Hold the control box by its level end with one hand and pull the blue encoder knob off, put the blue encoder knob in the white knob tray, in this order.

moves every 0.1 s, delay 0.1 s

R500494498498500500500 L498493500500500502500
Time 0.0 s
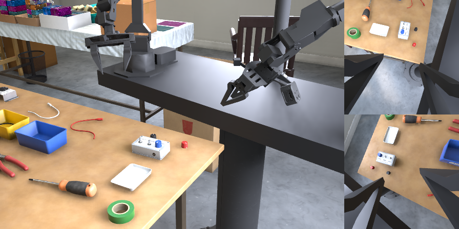C526 R454594521515587452401514495066 L534597467445579526547504588066

R501494496499498500500 L495492501500501501500
R503494493499496500500 L491491502500503500500
R506499488500491499500 L482493504499505499500
R510508481500485499500 L471499507499508497500
R514516477499479498500 L464504509498510496500
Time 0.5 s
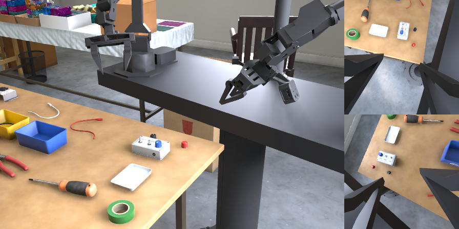C526 R455595520517587453402514489066 L532596467447580528550503587066

R515521474498477498500 L460508511498512496500
R516522472497477497500 L458509512498513496500
R517522472496477497500 L457509513498513497474
R518522472495477496500 L457509513498513497500
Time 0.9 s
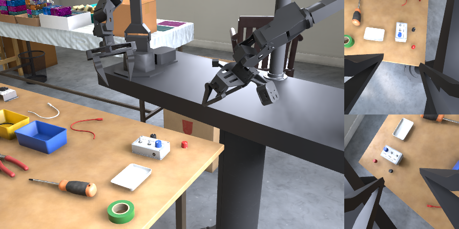C526 R458601514528586458406515468066 L522599470454583531558502581066

R519522472494477496500 L457509512497514498500
R519522472493477496500 L458510511497514499500
R520522473491478496500 L458511511497513500500
R521522474490478496500 L459512511497513500500
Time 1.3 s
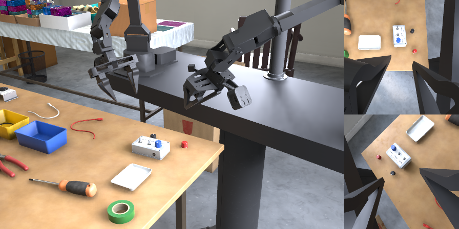C526 R464609507541583463418516445066 L510603473462585535569501572040

R522522474489479495500 L459513512497513500500
R524522475488479495500 L462516514497513499500
R524521476487479495500 L466521515497513499500
R522519478487481496500 L474524516497513498500
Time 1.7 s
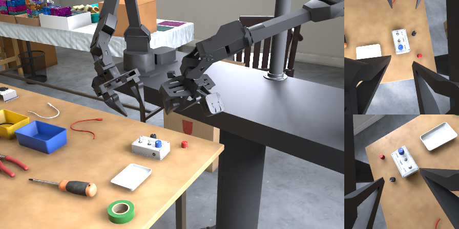C526 R471619500554577467437511423066 L497610476469587537579502561040

R520516480487484496500 L481524515497512498500
R516511483489488497500 L488519513498509498500
R513506487492491497500 L492512510499507498500
R509501490494494498500 L495505507
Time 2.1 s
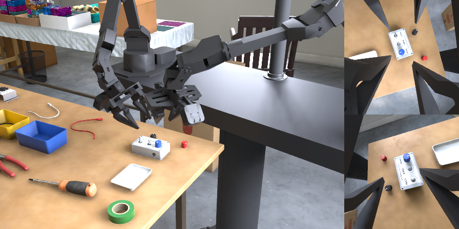C526 R476625496562572468450504413066 L492618480476589538585500553040

hold
hold
L496493502
hold
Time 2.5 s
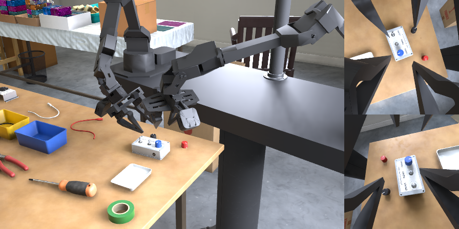C526 R478627494564570469455502411066 L492621481480590538587498550040

R499497495498500499500 L495495503
R495501493497501498500 L494499505501500502500
R491509492496502496500 L492506507501499501500
R488517490495504495500 L490513509502498500500
R490519490496504494500 L490515510502498499500
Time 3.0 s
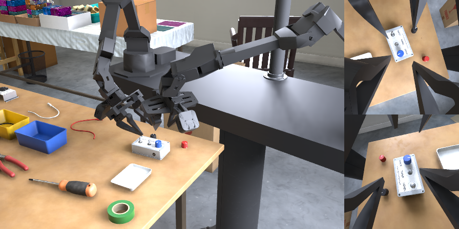C526 R477629494565568467454501411066 L491624482480590539587498550040

R493516491496504495500 L491512509502498500500
R496509492 L493506507
hold
L494495504
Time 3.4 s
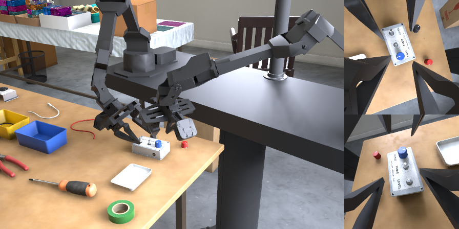C526 R475636493568564464452502413066 L490630484482590540586495552040

L494492503501500502500
hold
hold
L495492503
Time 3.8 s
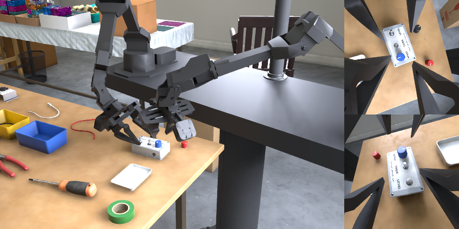C526 R475636492568564464451502413066 L489630484482590540586495551040

R498496493 L495494504
R499497491 L494495505
R501500490 L492498507
R502502489 L490500508
R504505490 L490503508500499502500
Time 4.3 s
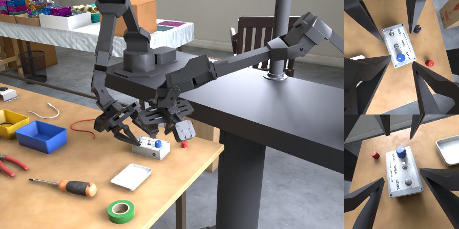C526 R475637492568564463451502413066 L489631485482590540586495552040

R504507491 L492504508
R504507492 L493502506
R503504492 L494499505
R502501492 L494496504
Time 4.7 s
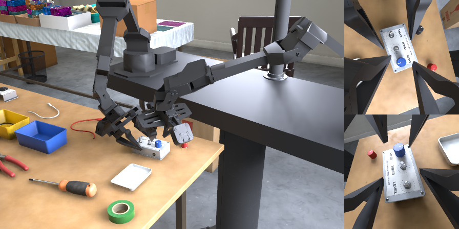C526 R477640491568564463451502413066 L488634486482590540585494552040

L494494503
hold
R500495494498500501483
hold
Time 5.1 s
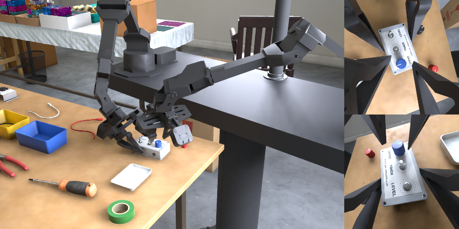C526 R477641490568564463451502413066 L487635486482590539585494552040

hold
R499494494
R499496495
R499503501500499501500
R499511507502499501500
R499513508503499501500
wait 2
R499518512504499501500 L497497501500500502500
R500524515506499502500 L499502500500500501500
R500527517507499502500 L499505499499501501500
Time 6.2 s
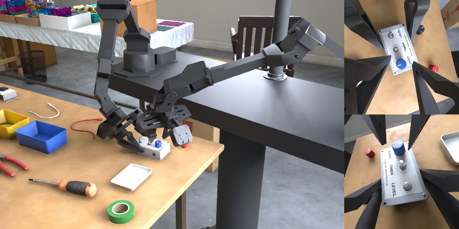C526 R477641490568564463451502413060 L487635486481590539585495552040

R500530519508499502500 L500506499
L498503499
R500531519
hold
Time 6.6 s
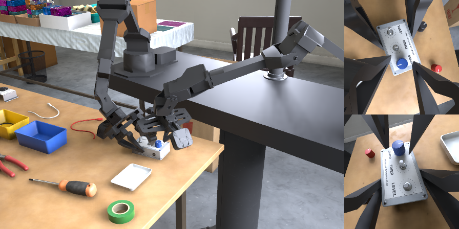C526 R477641490568564463451502413060 L488639486482590539585495552040

L496495500
L496494500500500503460
hold
hold
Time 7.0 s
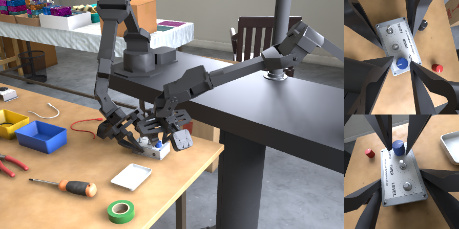C526 R477641490568564463451502413060 L488639486482590539586495552019

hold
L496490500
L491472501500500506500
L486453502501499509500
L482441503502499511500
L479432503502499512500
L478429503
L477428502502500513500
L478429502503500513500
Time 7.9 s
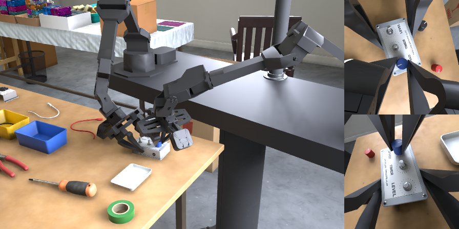C526 R477641490568564463451502413060 L488638486483590539585494552019

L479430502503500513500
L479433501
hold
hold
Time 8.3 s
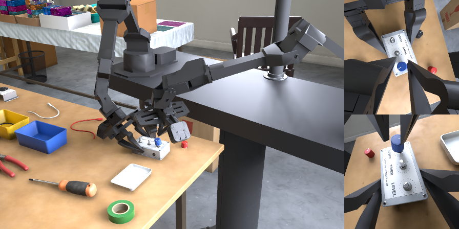C526 R477642490567564463451502413060 L485630487479589541586497551021

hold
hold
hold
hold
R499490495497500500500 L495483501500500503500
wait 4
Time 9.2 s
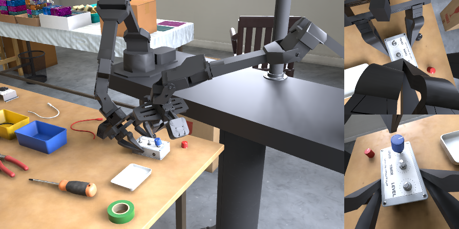C526 R477642490567564463451502413060 L485629487479589540586497551000

R499498500500500501500 L497479500500500503540
R499505504501500501500 L500475498
R499510507503500501500 L502476498499499502500
R499514509 L503479498499499501500
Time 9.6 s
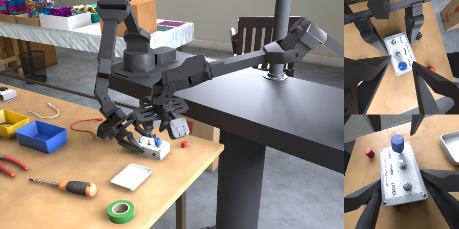C526 R477642490567564463451502413060 L486631486481590540586496551040

R499515510504500501500 L502486499499499501500
L501496501500500501500
L499500501
L497501502
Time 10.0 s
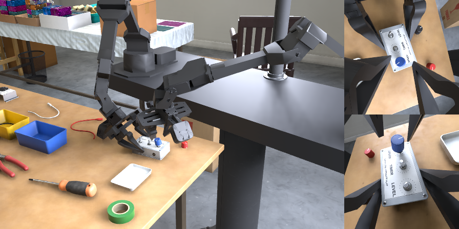C526 R477642490567564463451502413060 L488633486483591539585494552040

L497503501
L498504501
L499503501
L499501501
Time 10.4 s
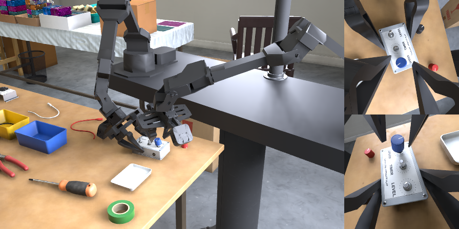C526 R477642490567564463451502413059 L488635486482590539586495552040

hold
hold
hold
L498497501501500501460
hold
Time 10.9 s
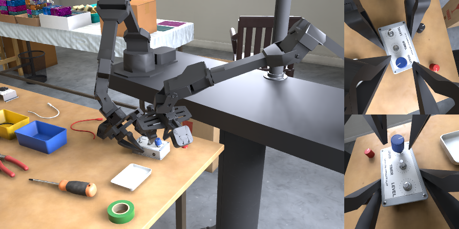C526 R477642490567564463451502413059 L488636486482590539585495552040

L498496501
hold
L497493500
L496488500500499502500
L495481500500499503500
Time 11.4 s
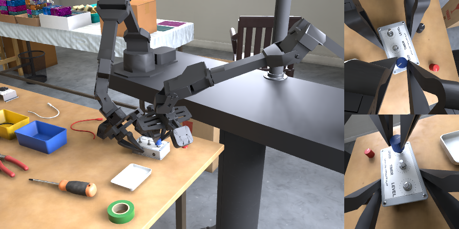C526 R477642490567564463451502413059 L488636486482590539586495552018

L493472500500500505500
L491467500
L491463500
L491459500500500506500
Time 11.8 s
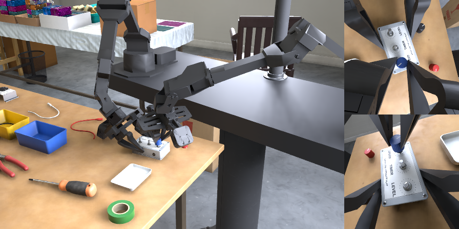C526 R477642490567564463451502413059 L488636486482590539585494552018

L490456501500500507500
L489453501
L489451501
L490452501
